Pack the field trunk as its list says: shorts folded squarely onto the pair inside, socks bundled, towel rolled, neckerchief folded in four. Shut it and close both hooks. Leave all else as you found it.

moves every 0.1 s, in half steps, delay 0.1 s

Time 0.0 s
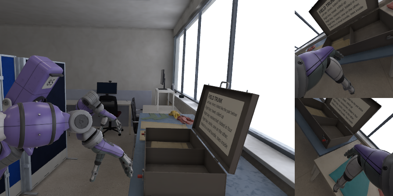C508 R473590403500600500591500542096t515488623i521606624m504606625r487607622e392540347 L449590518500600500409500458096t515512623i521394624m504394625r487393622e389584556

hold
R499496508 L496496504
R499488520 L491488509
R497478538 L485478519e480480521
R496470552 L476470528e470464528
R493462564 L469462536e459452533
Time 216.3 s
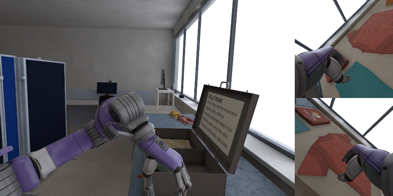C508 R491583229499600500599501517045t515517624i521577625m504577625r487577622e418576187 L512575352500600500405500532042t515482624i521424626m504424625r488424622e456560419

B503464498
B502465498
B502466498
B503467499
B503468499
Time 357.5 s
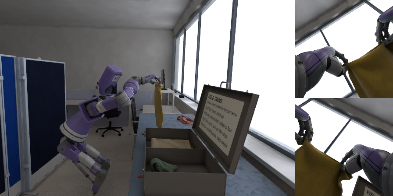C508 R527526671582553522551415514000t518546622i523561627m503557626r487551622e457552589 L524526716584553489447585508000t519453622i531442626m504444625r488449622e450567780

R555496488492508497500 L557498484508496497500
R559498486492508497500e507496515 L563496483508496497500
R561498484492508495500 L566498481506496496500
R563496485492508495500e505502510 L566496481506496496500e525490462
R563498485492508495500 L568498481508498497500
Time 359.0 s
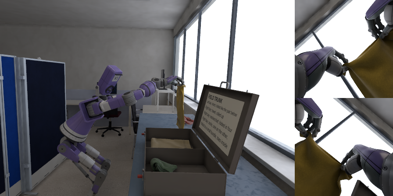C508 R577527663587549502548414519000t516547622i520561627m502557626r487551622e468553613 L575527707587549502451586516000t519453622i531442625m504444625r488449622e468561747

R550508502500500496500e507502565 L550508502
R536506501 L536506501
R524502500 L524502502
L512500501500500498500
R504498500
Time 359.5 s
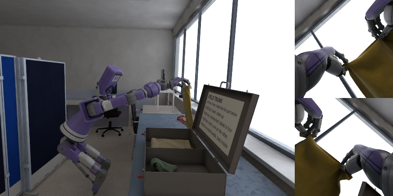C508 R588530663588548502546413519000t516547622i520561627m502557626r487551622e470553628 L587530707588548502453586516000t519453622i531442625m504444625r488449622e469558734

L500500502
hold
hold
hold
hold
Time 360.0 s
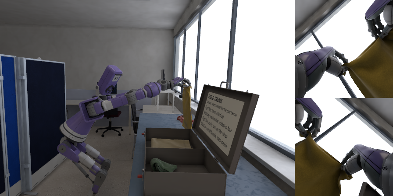C508 R589529663588547502546413519000t516547622i520561627m502557626r487551622e470553630 L588529707588547502453587516000t519453622i531442625m504444625r488449622e469558733

hold
hold
hold
hold
R496508498 L496508500
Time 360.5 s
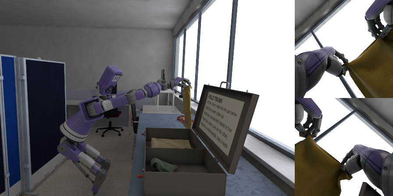C508 R589529663588547502546413519000t516547622i520561627m502557626r487551622e470553630 L588529707588547502453587516000t519453622i531442625m504444625r488449622e469558733

R492518497500500502500 L492518499500500502500
R488530497 L488530501
R484538499500500504500 L484536501500498504500
R476540498500500506500 L476540500500500506500
R466540498499500508500 L466540500499500508500
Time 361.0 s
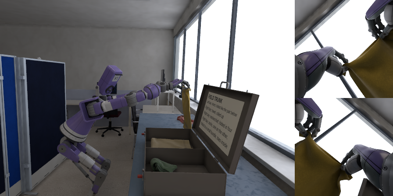C508 R586535663587549502547414519000t516547622i520561627m502557626r487551622e471557622 L585535707587549502452586516000t519453622i531442625m504444625r488449622e470563740

R458536497501500508500 L460536499499500510500
R456536497501500510500e490508447 L456534499501500510500
R456534497499500510500 L454534499501500508500
R456534497499500508500 L456536501499500508500e485520545
R456538497499500508500 L458538501499500508500
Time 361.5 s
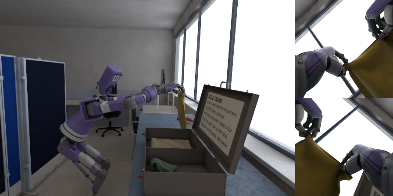C508 R576545662584555502553417518000t516547622i520561627m502557626r487551622e469561608 L575545707584555503446582516000t519453622i531442625m504444625r488449622e468572752

R460536497499500510500 L460536499499500508500
R460538497499500514500 L460538499501500514500
R460538497499500518500 L460536501501500518500
R462538497499500518500 L462538499501500518500
R462538497499502516500 L462538499499500516500
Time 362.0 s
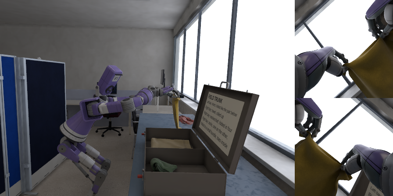C508 R564555662578563502561423519000t516546622i520561627m502556625r487551622e467564599 L563555707578563502438577515000t519453622i531442625m504444625r488449622e465576760

R462540497499502514500e491500481 L462538499499500516500
R462538497499500514500e491500481 L462538501499500514500
R462538497499500514500e489504479 L462540499501500514500
R462540497499500516500e491502483 L462540499501500514500
R462540497499500516500 L464538499501500514500
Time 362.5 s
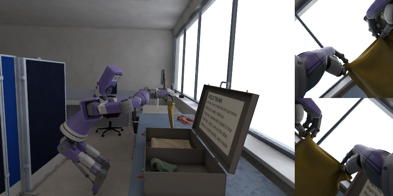C508 R554565662570572502570431519000t516546622i520561627m502556625r487551622e464565593 L553565706570572502429569515000t519453622i531443625m504444625r488449622e462579765

R462538497499500514500 L462538501499500516500
R468536498499500514500 L466534500499500514500e489502517
R474530498499500512500 L472528500499500512500
R480522499499500508500 L480520501501500508500
R486514499500500506500 L488516501502500506500
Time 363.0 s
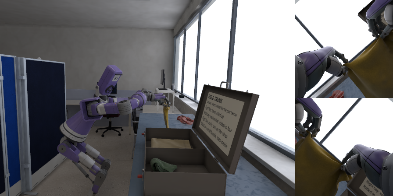C508 R545575662561579501577440519000t516546622i520561627m502556625r487551622e462566590 L543574706561579502422560515000t519453622i531443625m504444625r488449622e459581769

R494508498 L494508502
hold
hold
R500500500
hold
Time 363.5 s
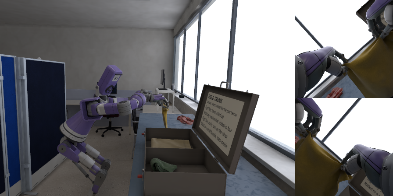C508 R543577662559580502579442520000t516546622i520561627m502556625r487551622e462567589 L541576706559581502420558515000t519453622i531443625m504444625r488449622e459581770

hold
L502500500
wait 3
R500500498 L500502500
R494506498500500502500 L494506500500500502500
R488512499500500506500 L488514501500500506500
R482522499499502508500 L482522501499500508500
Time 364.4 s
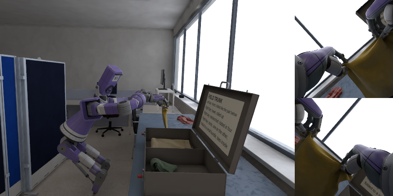C508 R542578662559581502579442520000t516546622i520561627m502556625r487551622e462567589 L541577706559581502420558515000t519453622i531443625m504444625r488449622e459581770

R476528498499502510500 L476528500499502510500
R470534498499500514500 L470534498499502514500
R466536500499500514500 L466538498499500514500
R464540499499500514500e495502492 L466540500501500514500
R464540499499500516500e493502487 L466540500501500516500
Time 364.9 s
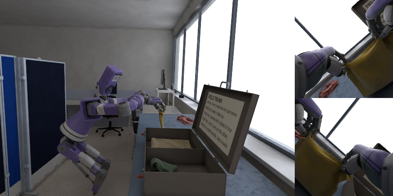C508 R534586662550586501585450519000t516546622i520561626m502556625r487551622e461569587 L533586706550586501414550515000t519454622i531443625m504444625r488449622e457584772

R464538497499500516500e495504492 L464538497499500516500e493502508
R466538500499500514500e496506494 L464538497499500514500
R466538500499500514500 L466538500499500514500
R464540499501500516500 L466540500501502514500
R466538498501500516500 L466536498501502514500
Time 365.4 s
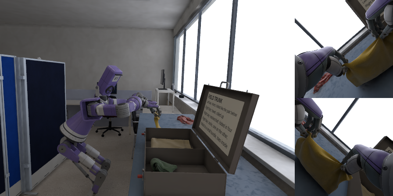C508 R524596661539592501590462520000t516546622i520561626m502556625r487551622e459570585 L523597705539592501409538515000t518454622i531443625m504444625r488449622e455586775

R466540500499500514500 L466538498499500516500
R466538500499500514500 L466540500499500516500
R466540500499500514500 L466540500499500514500
R466540500499500514500 L466538500501500514500e491506507
R466540498499500514500 L466540500501500514500e491506507
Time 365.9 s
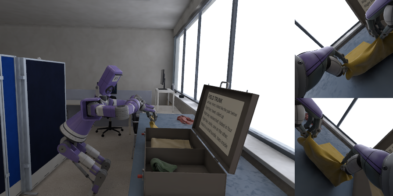C508 R514607661527596501594473520000t517546622i520561626m502556625r487551622e458574583 L513607705527596500405526515000t518454622i531443625m504444625r488449622e453590777

R466540498499500516500 L466540500499500514500e491510507
R466540500499500516500 L466540500499500514500e492512505
R466538500499500514500 L466540500501500514500
R468538498499500514500 L468538500499500514500
R470538498499500514500 L470536498499500514500
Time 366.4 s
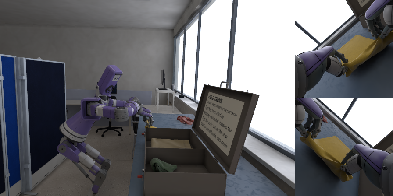C508 R505618661514599500597486520000t517545622i520561626m503556625r487551622e458577582 L504618705514599500402514515000t518454622i531443625m504444625r488449622e451592778

R476528498499500510500 L476528498499500510500
R482522499499500508500e498502496 L480522501501500508500
R488514499500500506500 L488516501502500506500
R494506500
L498502500
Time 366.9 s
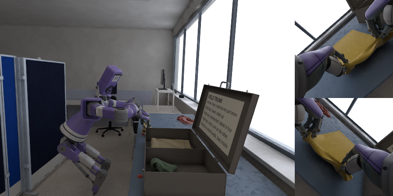C508 R499624661507600500598493520000t517545622i520561626m503556625r487551622e457579581 L499624705507600500401507515000t518454622i531443625m504444625r488449622e449595779

hold
R500500500
hold
R502502500500500504500 L502502500500500504500
R504504500501500508500 L504504500499500508500
R506508500501500514500 L506506500499500514500
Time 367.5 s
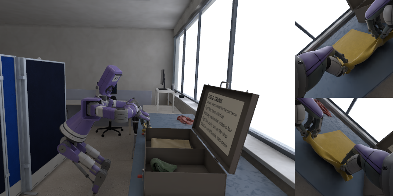C508 R499624661505600500598495520000t517545622i520561626m503556625r487551622e457579581 L498624705505600500401505515000t518454622i531443625m504444625r488449622e449596779

R506510500499500518500 L506508500499500518500
R508510501498500522500 L508510501499500520500
R508510501500500522500 L508510501498500522500
R510512501500500524500 L510512501500500524500
R510512501500500524500 L510512501500500524500e513494487
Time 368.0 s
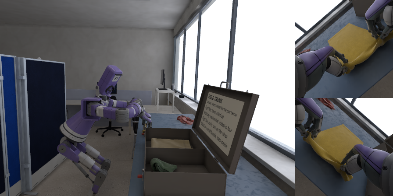C508 R501627661487599500597513520000t517545622i520560626m503555625r487551622e459579583 L500627705487599499402487515000t518454622i531444625m504444625r488449622e452595776

R510512501500500522500 L510512501498500522500t502471483e513492485
R510510501498500522500t503530483 L510510501498500522500
R512510501498500524500 L510508501500500524500
R512508499498500524500 L512508501500500524500
R512508499500500524500 L512508501498500524500
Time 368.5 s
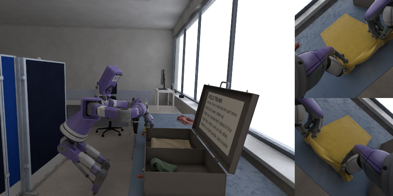C508 R503630661466594499592534520000t517545623i520560626m503555625r487551622e462580588 L502629705466594499407467515000t518454622i531444625m504444625r488449622e456594772

R512508499500500524500 L512508501498500524500
R510508501498500522500 L512508501500500522500
R512508501498500524500 L512508501500500522500
R512508499498500524500e514498529 L510508501498500522500
R512508499498500522500 L512508501498500522500
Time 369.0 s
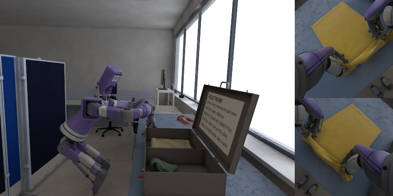C508 R505631661446584499582553520000t517545623i520560626m503555625r487551622e466581595 L504631705447585498416447515000t518454622i531444625m504444625r488449622e460594765

R510508499499500520500 L510508501501500520500
R508508501499500518500 L510506501501500518500
R506506500499500512500 L506504500499500514500
R504502500499500508500 L504504500499500508500
Rt503531482
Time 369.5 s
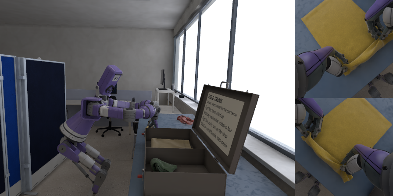C508 R507633661434575498573565519000t517544623i520560626m503555625r487551622e469582602 L506633705434575498426435516000t517454622i531444625m504444625r488449622e464594758

R502500500
hold
hold
R504502498 L506500500500502500500
R510502499 L510502501
R512502499 L512502501
